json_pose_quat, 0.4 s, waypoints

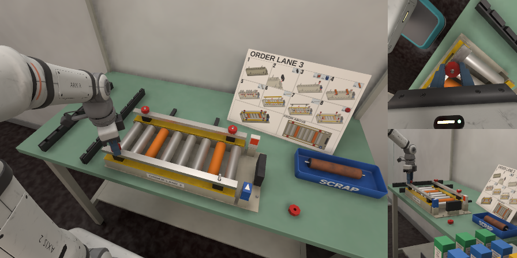R 378 145 105, 0 0 -100, 69 72 0, 29. Base. Camera 68 -235 616, 66 25 -71, 36 -93 1
{"arm": {"position": [0.378, 0.145, 0.105], "rotation": [0.001, 0.374, 0.928, -0.002], "gripper": 0.029}, "base": [0.000, 0.000, 0.000]}

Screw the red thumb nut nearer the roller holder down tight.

{"arm": {"position": [0.379, 0.145, 0.105], "rotation": [0.000, 0.745, 0.667, -0.002], "gripper": 0.000}}
